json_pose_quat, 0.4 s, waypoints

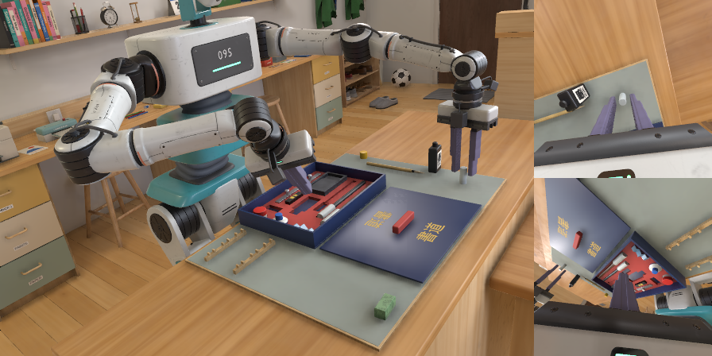R 452 -113 134, -11 60 -79, -86 -46 -24, 0. L 650 284 49, 0 0 -100, 98 -19 0, 33. Base. Camera 1000 -792 554, -64 66 -41, 75 65 -14
{"right": {"position": [0.452, -0.113, 0.134], "rotation": [0.253, -0.830, 0.454, 0.202], "gripper": 0.000}, "left": {"position": [0.650, 0.284, 0.049], "rotation": [0.001, 0.771, 0.637, -0.001], "gripper": 0.033}, "base": [0.000, 0.000, 0.000]}

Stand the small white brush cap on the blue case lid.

{"left": {"position": [0.650, 0.284, 0.044], "gripper": 0.000}}
